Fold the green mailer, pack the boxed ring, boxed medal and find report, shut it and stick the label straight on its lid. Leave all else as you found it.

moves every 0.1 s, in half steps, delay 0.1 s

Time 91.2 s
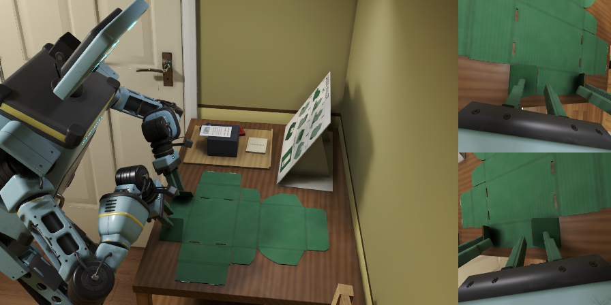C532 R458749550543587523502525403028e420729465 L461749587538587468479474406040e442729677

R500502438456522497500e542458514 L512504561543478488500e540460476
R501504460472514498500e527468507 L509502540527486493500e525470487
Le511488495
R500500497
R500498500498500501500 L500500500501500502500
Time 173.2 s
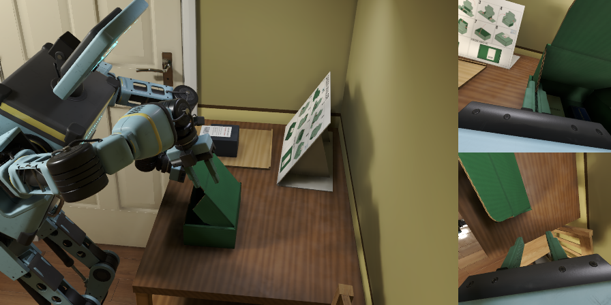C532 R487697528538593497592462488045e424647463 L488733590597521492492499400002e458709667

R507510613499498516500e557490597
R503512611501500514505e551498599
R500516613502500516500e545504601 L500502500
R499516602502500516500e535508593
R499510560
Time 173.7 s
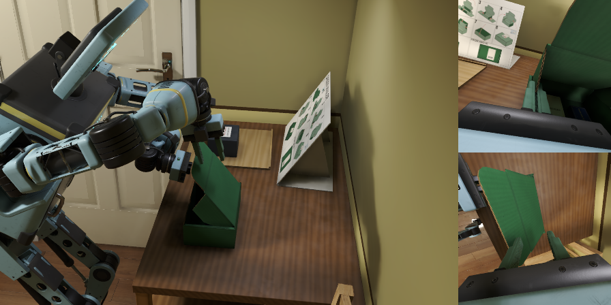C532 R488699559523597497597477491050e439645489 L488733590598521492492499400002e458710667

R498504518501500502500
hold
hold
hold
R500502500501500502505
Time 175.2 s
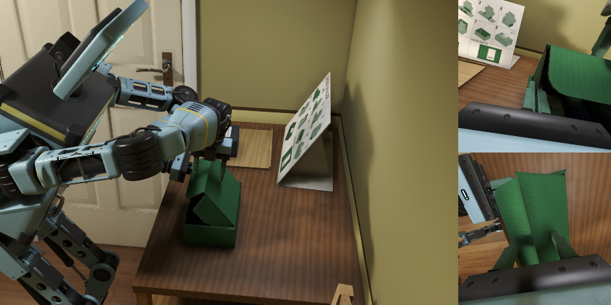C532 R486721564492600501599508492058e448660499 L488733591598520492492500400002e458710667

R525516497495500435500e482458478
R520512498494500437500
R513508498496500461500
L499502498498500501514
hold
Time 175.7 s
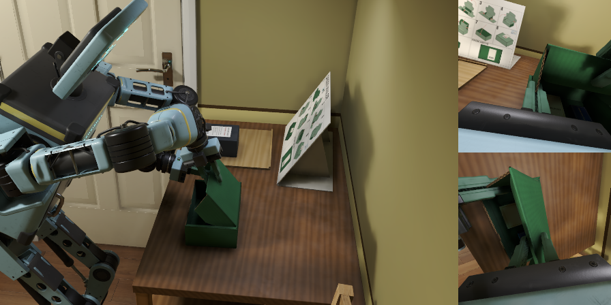C532 R490723564537593497592463492027e445653496 L488733591598521493493500400003e458710667

L500500500
hold
L496502501500502500505
L475516506
L457528516500500500504
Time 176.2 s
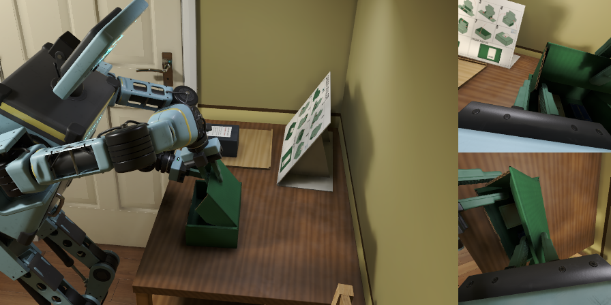C532 R491723563537593497592463492027e445653496 L487734591597521492492499400021e457710667

L464520538500500500500
R500506500500500497504 L486506562502500503504e478486562
R490514500499500491500 L508494573505500524500e475450585
R480522500498500484504 L525486573504500544500
R477528502499500481500 L540476562503498552500e457438588
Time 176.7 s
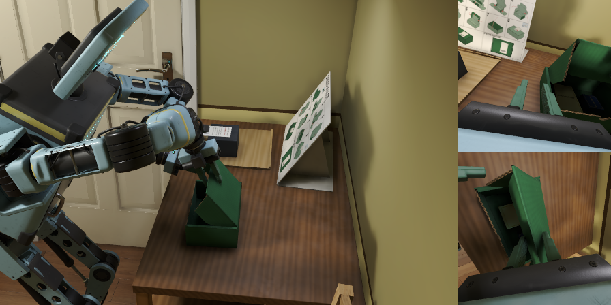C532 R489725564542591496591458493036e445652495 L483736605594533492492501400029e452708680

R476532500498500480503 L552468551503498552500e459454569
R478536501498500480500 L558462542503500549500e474450543
R480536500499500478503 L556462536503500545500
R481536501499500478500 L534474520500500527500
R483534500499500481500
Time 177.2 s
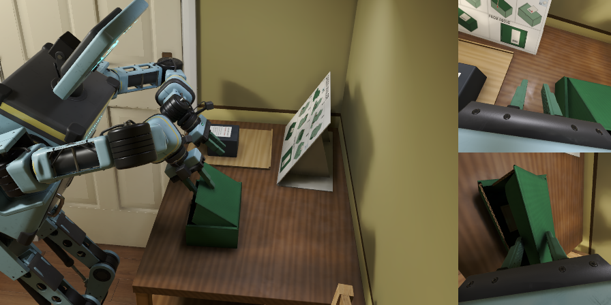C532 R483732564560580495580440493044e445653498 L497727617572569494492500400029e444693696

R488522501499500488500
R496508501
hold
hold
R490502500501500529496e494490485 L500472500
R483502500502500555500 L500448500
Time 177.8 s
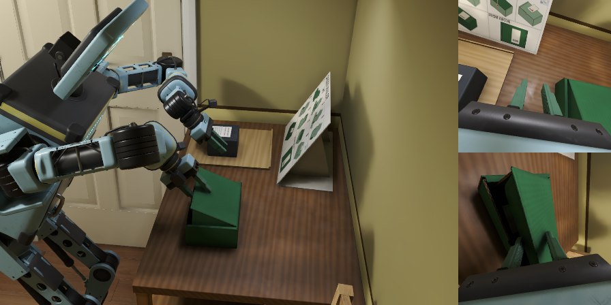C532 R482736564566575495575434494044e447655501 L497727617570571494492500400029e444692696

R483498500505498565500 L500460500
R486502501504498554500
hold
L500500500
hold
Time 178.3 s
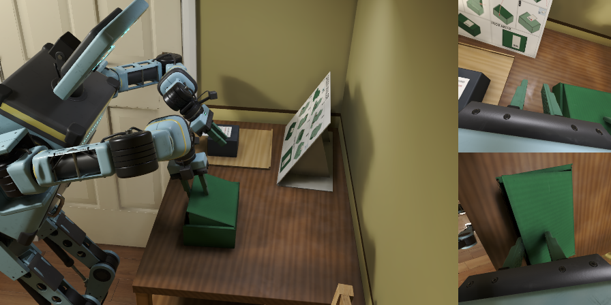C532 R478736564528596498596472493042e446657495 L497720617570571494492500400029e444689696

R500500500 L500500500
hold
hold
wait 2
R493502500502500513488
R484502502503500528508
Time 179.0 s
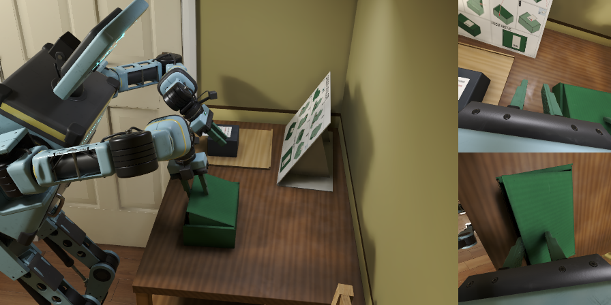C532 R478736564527596498596473493042e446657495 L497720617570571494492500400029e444689696

R478510501502500538500
R477520499503500542508
R484534499502500533500
R490542500500500517500e509528509
R496530498500500507500
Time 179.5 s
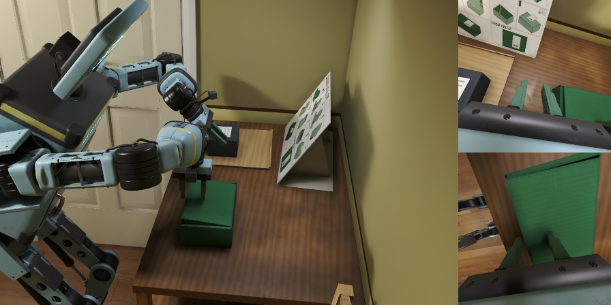C532 R474740565498600500600502493050e448664495 L497720617570571494492500400029e444689696

R503504498500500503495
R531466492499500498500
R563432489500500493485
R586428483
R597442477499500498488e501492519
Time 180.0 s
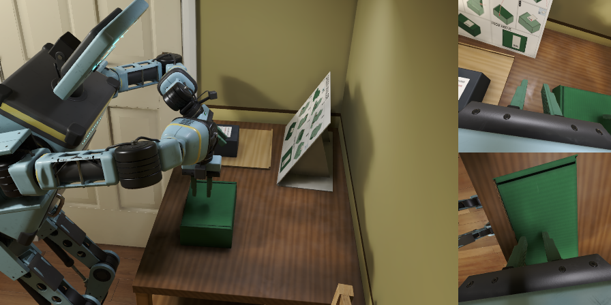C532 R483733563500600500600500493032e448663495 L497719617570571494492500400029e444689696

R602448474e503492532
R602446474500500500489e507498544
R591452476e506502550
R579460480
R564466483
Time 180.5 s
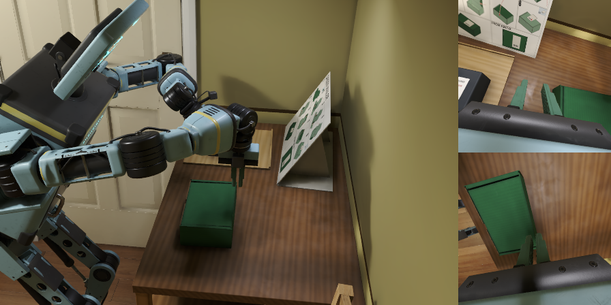C532 R509719556499600500600501493008e450663505 L497720617570571494492500400029e444689696

R536484492
hold
hold
hold
hold
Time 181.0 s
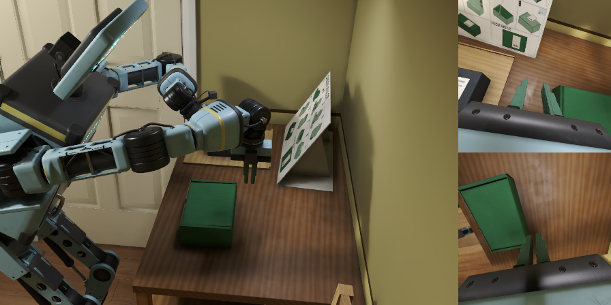C532 R515715554499600500600501493008e451664513 L497720617570571494492500400029e444689696

R500500500
R497500500
hold
hold
hold
B494500500
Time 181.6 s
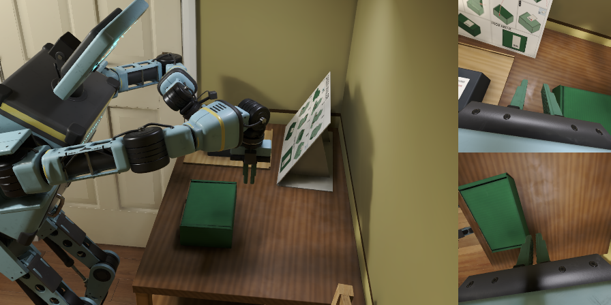C532 R515715554500600500600500493008e450664512 L497720617570571494492500400029e444689696

B480499500
R496496501 B466498500
B460498499
B464499499
B479499500
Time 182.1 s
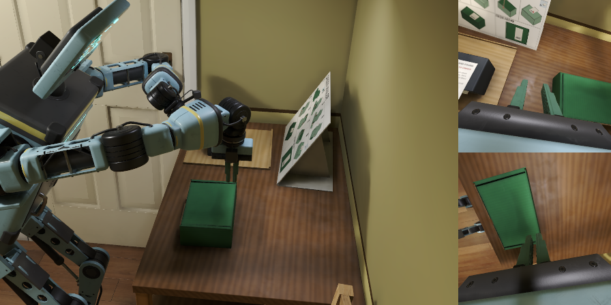C532 R500715555500600500600500493008e438664513 L482719618571571494492500400029e432689697

hold
hold
hold
hold
hold
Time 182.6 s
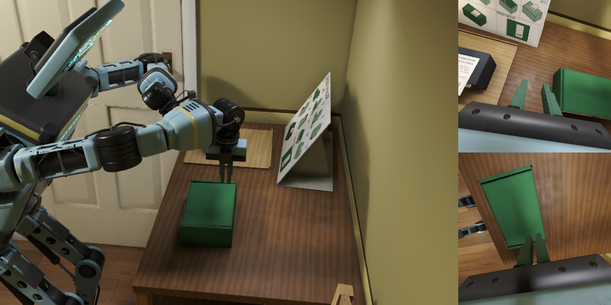C532 R498716555499600500600501493008e433664514 L480720618570571494492500400029e427689697

hold
hold
hold
hold
L493508535474494501503
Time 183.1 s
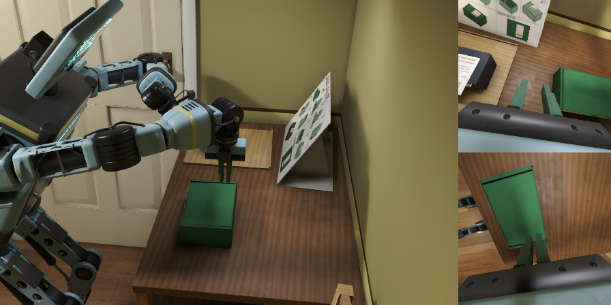C532 R498715555500600500600500493008e433664514 L479720618570571494492500400029e427689697

L486518569448486503500
L481520587438484503500
L480520586437486501500
L482522582438486503500
L484522580440484502500
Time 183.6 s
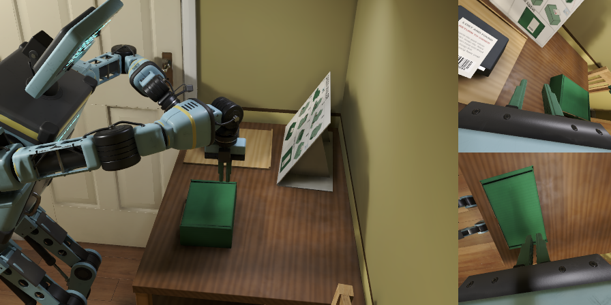C532 R497715555500600500600500493008e433664514 L475724637571563469504453412032e398689717

L485524585440484502503
L483526586438486503500
L483528586438486503500
L485530585438486503500
L486534587438484500500
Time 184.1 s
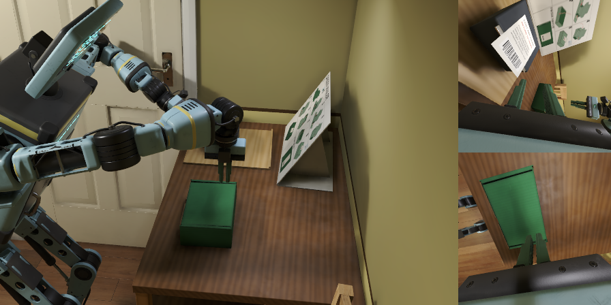C532 R497715555500600500600500493008e433664514 L471732661575542449517413454035e370679723

L485534582444486501500
L490518551466492500500
L496506515487498499500
hold
hold
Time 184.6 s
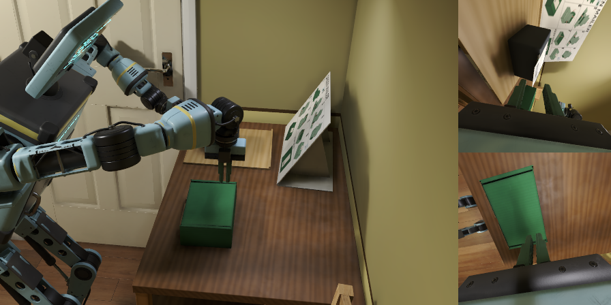C532 R497715555500600500600500493008e433664514 L469737675579524444520403487035e366678723

hold
hold
L500500497
hold
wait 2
L512508496491500487493
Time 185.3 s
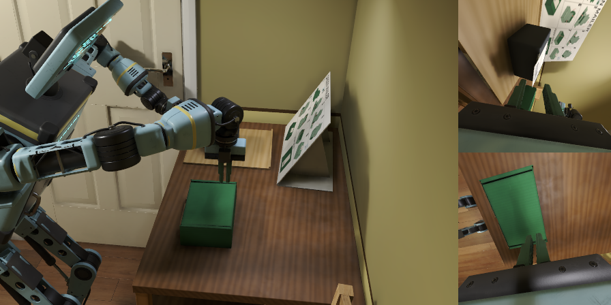C532 R498715555500600500600500493008e433664514 L469737674579524444520403486035e367678723

L527516493481500474481
L538514495484498474500
L539506496491498484484
L522502496495500494500
L506500498
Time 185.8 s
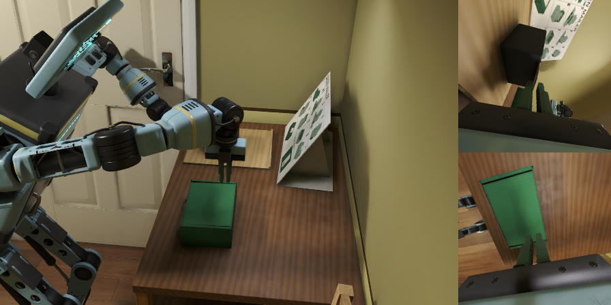C532 R498715555500600500600500493008e433664514 L476740673582505443504400497002e377686723

hold
hold
hold
L509478499
L512454499
L512442499
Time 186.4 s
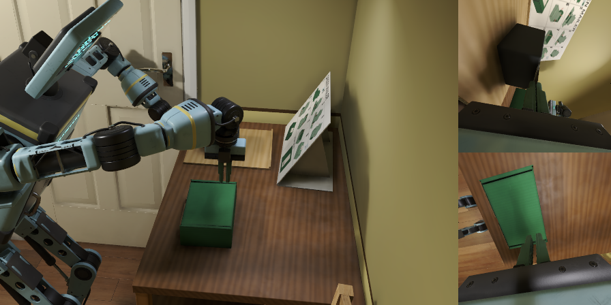C532 R497715555500600500600500493008e433664514 L477738673582504443503400498000e377686723

L510444493
L507454458
L503466422
L499472402
L498476401
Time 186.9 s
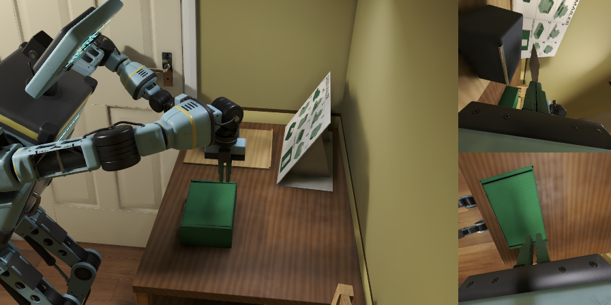C532 R497715555500600500600500493008e433664514 L479725664582504443503400498000e374683723

L499482400
L501488398
L500494397500498500500
L499498400
L499498400e579528473
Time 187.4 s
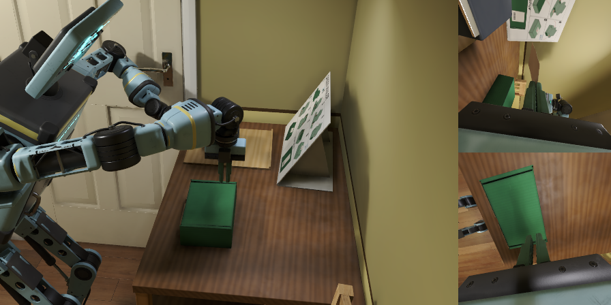C532 R497715555500600500600500493008e433664514 L479720636582504443503400498000e387689721

L499496400e585528464
L499498400e587528457
L497500396
L499498400
L499498400
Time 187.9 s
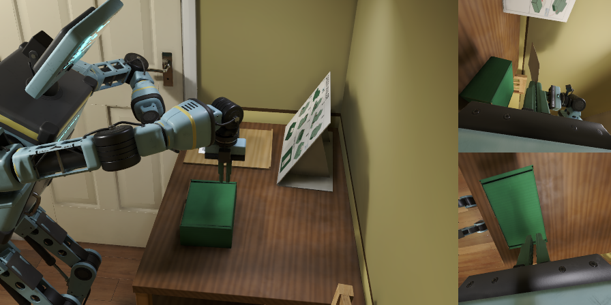C532 R497715555500600500600500493008e433664514 L478719608582504443503400498000e410698710

L500500397502500499500
L500504397e578528410
L498510398e570528405
L498516401500498500500e559532404
L498522401e548534402
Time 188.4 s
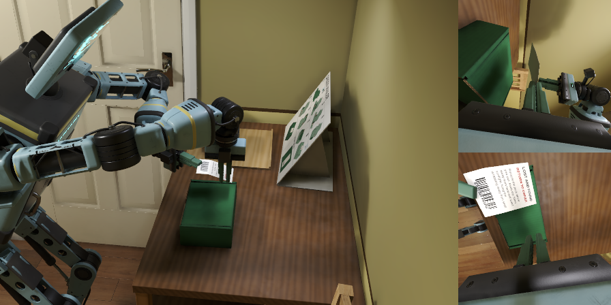C532 R498715555500600500600500493008e433664514 L478720580582504443503400498000e432706687

L498520408e535530408
L498514445
hold
hold
hold
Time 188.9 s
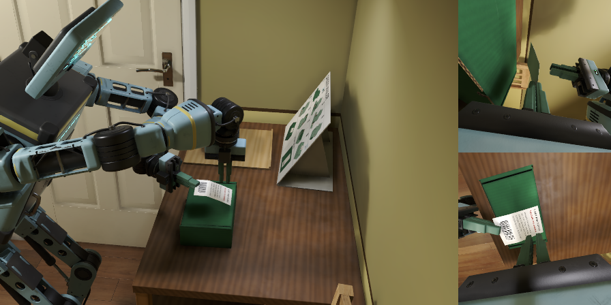C532 R498715555500600500600500493008e433664514 L478724561583504444503400498000e439713668

hold
hold
R496534505 L496514498500502500500
R493566510 L490530497
R494580512 L492538496
